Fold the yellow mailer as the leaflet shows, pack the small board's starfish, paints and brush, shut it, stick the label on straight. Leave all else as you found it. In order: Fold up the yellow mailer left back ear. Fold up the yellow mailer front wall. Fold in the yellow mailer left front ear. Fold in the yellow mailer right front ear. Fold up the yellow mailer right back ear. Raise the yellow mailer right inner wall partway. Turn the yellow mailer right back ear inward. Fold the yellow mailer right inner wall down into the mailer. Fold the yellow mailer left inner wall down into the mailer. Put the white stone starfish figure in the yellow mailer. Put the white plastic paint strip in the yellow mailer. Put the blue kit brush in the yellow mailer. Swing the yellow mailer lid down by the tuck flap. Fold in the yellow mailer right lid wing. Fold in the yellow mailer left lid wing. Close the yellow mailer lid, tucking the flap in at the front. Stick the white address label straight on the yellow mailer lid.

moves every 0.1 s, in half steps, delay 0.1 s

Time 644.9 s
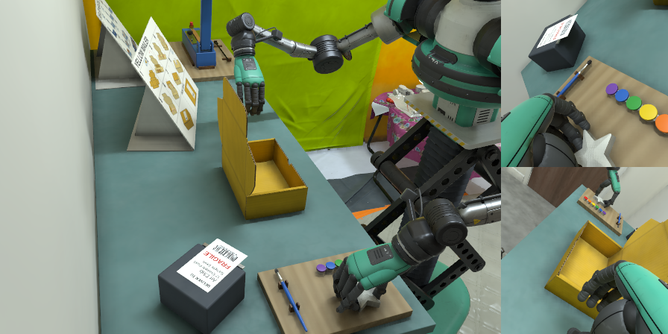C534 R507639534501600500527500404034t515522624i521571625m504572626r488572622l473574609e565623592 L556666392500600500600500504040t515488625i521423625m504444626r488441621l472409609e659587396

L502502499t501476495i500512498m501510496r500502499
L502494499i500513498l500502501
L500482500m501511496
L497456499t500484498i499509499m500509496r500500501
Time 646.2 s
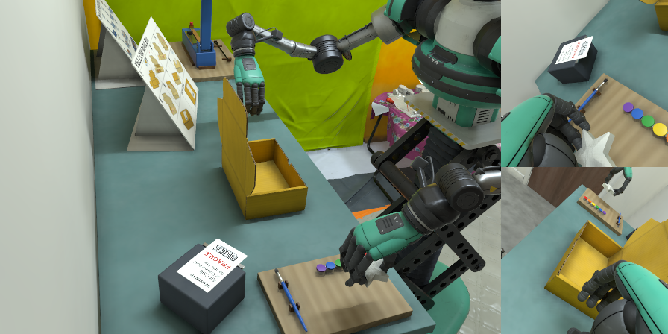C534 R507639533501600500527500404034t515522624i521571625m504572626r488572622l473574609e565623592 L557648392500600500600500504038t516487624i521424625m503445626r488441621l473414610e663582396

L488496544t499482498r500501500
L475492583
L469490603500502500500e469508496
L468490606t499480497i500510498m501509496
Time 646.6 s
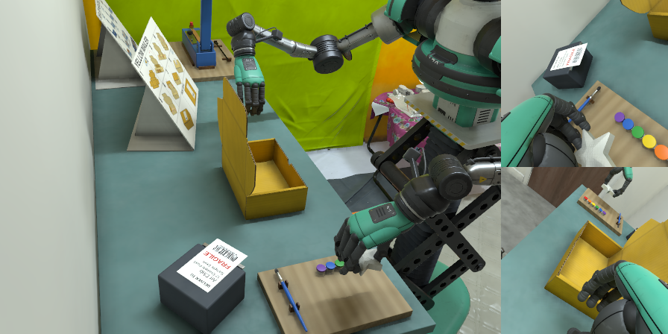C534 R507639533500600500527500404034t515522624i521571625m504572626r488572622l473574609e565623592 L554647401500600500600500504038t515487625i521424625m503444626r488442621l473414610e661583395

L467488604500502500500t500478496i500511498m501510496
L470492605t500476495i500512498m501510495
L466492603500504500500
L462494603m501511495
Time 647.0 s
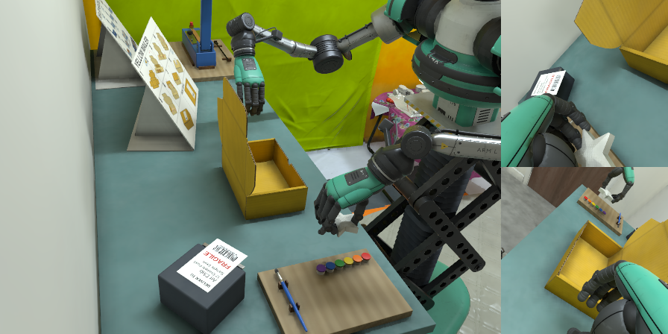C534 R507640533501600500527500404034t515522624i521571625m504572626r488572622l473574609e565622592 L547644423500600500600500503037t515486625i521424625m504444626r488442621l473414610e652587395

L456498602e418522513
L454500599500502500500t499483498i499508499m501509496
L453500597
L454500599500502500500
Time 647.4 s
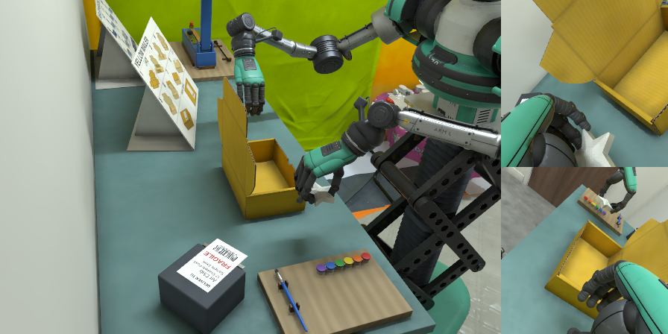C534 R507640533501600500527500404034t515522624i521571625m504572626r488572622l473574609e565623592 L539643444500600500600500502037t515486624i521424625m504444626r488442621l473414610e635592398

L452502600
L451502598500502500500e413514549
L451502598t500481497e416510554
L453500597501504502500t500479496i500510498m501510495e421506558
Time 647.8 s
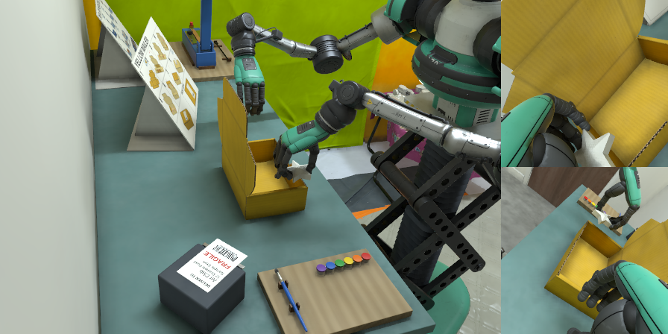C534 R507639533500600500527500404034t515522624i521571625m504572626r488572622l473574609e565622592 L528643465501600500600499500038t515487625i521424625m504444626r488442621l473414610e616597407

L454504599t500477496i500511498
L453502597t500476496i500512498m501511495
L453508597498502501500
L457518592
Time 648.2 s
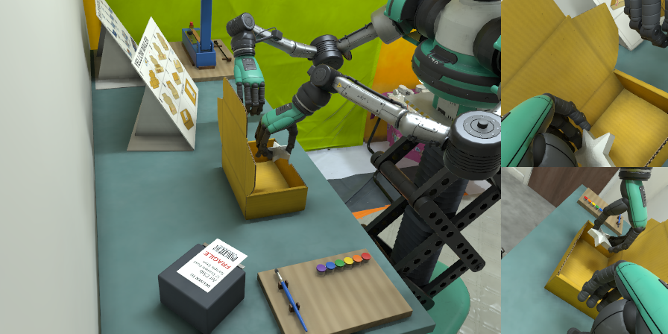C534 R507640533501600500527500404034t515522624i521571625m504572626r488572622l473574609e565623592 L518643485501600500600499499037t515486624i521424625m505444626r488442621l473414610e600600421

L468550568
L481584541e487528542
L493604514e502534522
L501604502e509538513
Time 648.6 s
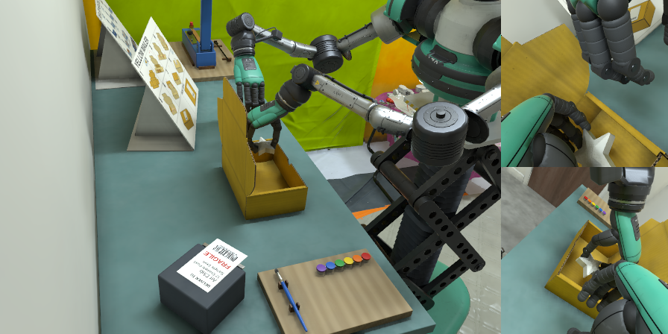C534 R507640534501600500527500404034t515522624i521571625m504572626r488572622l473574609e565622592 L511653500501600499600499498037t515486624i522424625m505444626r488442621l473413610e592604435

L503578498e510530508
L501546497e507516503
L499518498501500502500
hold
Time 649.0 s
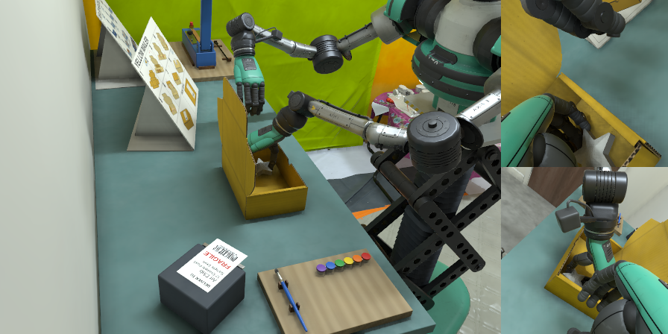C534 R507639533501600500527500404034t515522624i521571625m504572626r488572622l473574609e565623592 L511669501500600500600500498037t515486624i522424625m505444626r488442621l473413610e593610438

hold
Lt501476496m500511494
hold
hold
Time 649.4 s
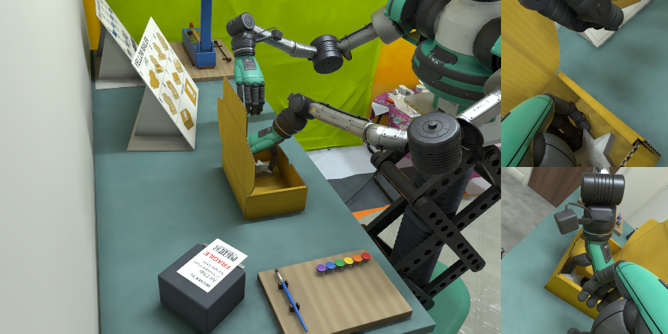C534 R507639533501600500527500404034t515522624i521571625m504572626r488572622l473574609e565623592 L511669501500600500600500498037t515487624i522424625m505445626r488442621l473413610e593610438

L502504499
hold
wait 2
Lt501482497i499509498m500508496l500498500
Lt500494500i500503500m500503499l500499500
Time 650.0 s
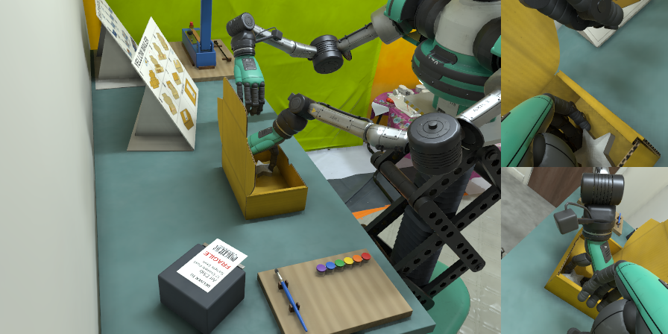C534 R507639534501600500527500404034t515522624i521571625m504572626r488572622l473574609e565623592 L511669501500600500600500498037t516487624i521424625m504445626r488442621l473412610e593610438

Lt500501500i500499500m500499500r500499500
Lm500498500r500498500
Lt500501500i500498500m500497500r500497500l500499500
Lt500501500i500497500m500497500r500497500l500498499
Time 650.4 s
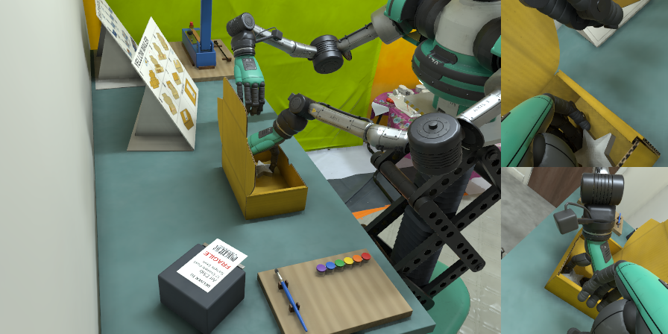C534 R507639533501600500527500404034t515522624i521571625m504572626r488572622l473574609e565623592 L511669501500600500600500498041t516489625i522423625m504444625r488441621l472411609e593610438

Lt499504499i500494500m500492500r500494500l500495498
Lt499509500i500487500m500482500r500487500l500489496
Lt499512500i499480499m500470499r499474501l499485493
Lt500508500i499480498m500475500r500477501
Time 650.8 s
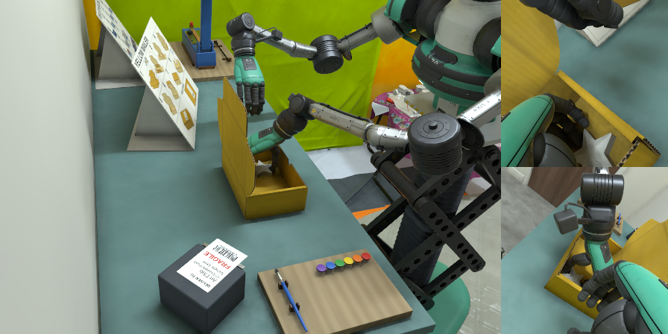C534 R507639533501600500527500404034t515522624i521571625m504572626r488572622l473574609e565623592 L511670501500600500600500498058t515495624i522413626m504431625r488431621l473406607e593610438

Lt500502500i500493499m500479499r500483500
Lt500497500i500504501m500485499l500496498
Lt500496500i500508501m500489499l500498499
Li500507501m500501501l500499500
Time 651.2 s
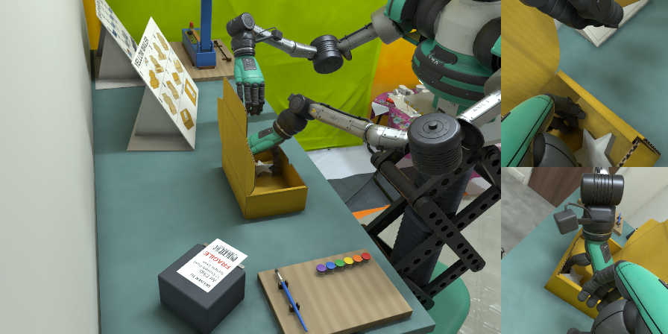C534 R507639533501600500527500404034t515522624i521571625m504572626r488572622l473574609e565623592 L511670501500600500600500498080t515499624i521404625m504404624r488410622l473399604e593610438

Li500505500m500507501l500502501
Ll500503502
Lm500505500l500502501
Lm500503500l500502501
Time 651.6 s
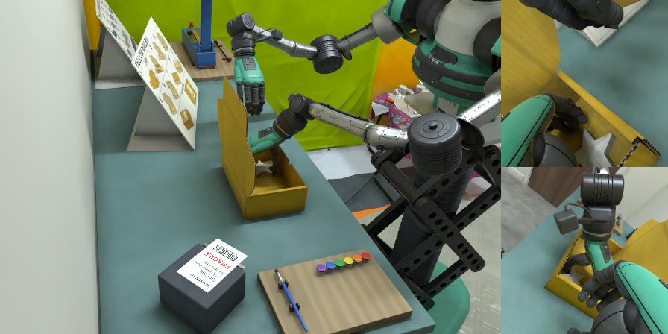C534 R507639533501600500527500404034t515522624i521571625m504572626r488572622l473574609e565623592 L511669501500600500600500498072t515497624i521410625m504409625r488410622l473402605e593610438

L500496500t500497500i500503500m500504500r500502500
L500458500t500492500i500509500m500508500r500508500l500506502
L501414497t500488500i500513500m500512500r500511500l500510503
L503394486500502500500t500489500i500512500m500512500r500512500e496452472
L508404471500506500500t500491500i500505500m500505500r500505500l500510501e504452462
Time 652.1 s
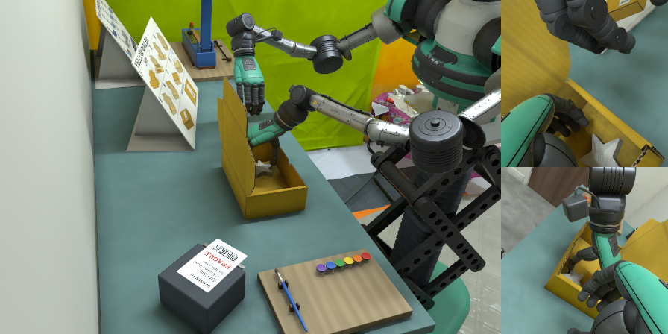C534 R507640533501600500527500404034t515522624i521571625m504572626r488572622l473574609e565623592 L511661500500600500600500498057t515490624i521418625m504417625r488417622l473408608e593607436

L514432444500518500500t500498500i500503500m500504500r500505500l500512500e524462442
L519466419499532498500t500498500i500502500l500506500
L523486399500538500500m500501500l500505500
L526496393502538499500t500492499i500505500m500502500
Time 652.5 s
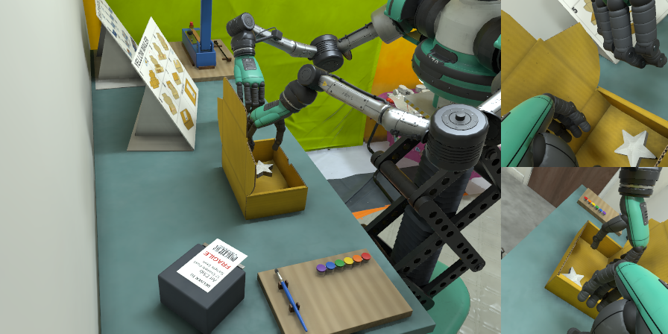C534 R507640534501600500527500404034t515522624i521571625m504572626r488572622l473574609e565622592 L514645490500600499599500485043t515483624i521425625m504424625r488424622l473421609e597600424

L528500389502538499500t500499500i500501500m499500500l500502500
L527500390500538500500t500492499i500504500m500503500
L527502390500536500500t500502500i500498500m500500501
L527502390500536500500i500498500m500500501
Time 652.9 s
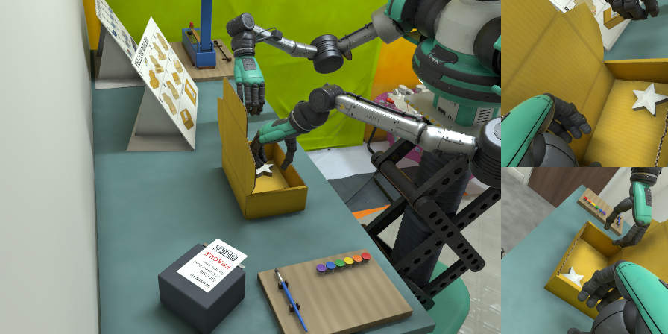C534 R507639533501600500527500404034t515522624i521571625m504572626r488572622l473574609e565622592 L519644467500600500591500458037t515479624i521428625m504426625r488425622l473423609e612597410

L528502389500538500500m500499500
L531502390500538500500e541488476
L541508397499538498500e539490479
L554512406499538498500e540494481
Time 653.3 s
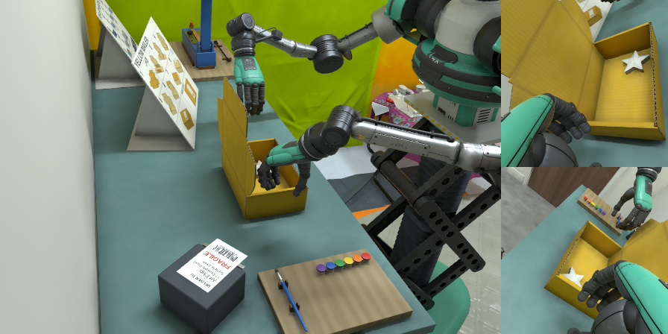C534 R507640533501600500527500404034t515522624i521571625m504572626r488572622l473574609e565622592 L525644444499600500576501435039t515480624i521426625m504426625r488425622l473423609e623596403

L569516415501540497500e546496482
L579518423500540500500e549494483
L584520427500538500500
L583522430499536498500
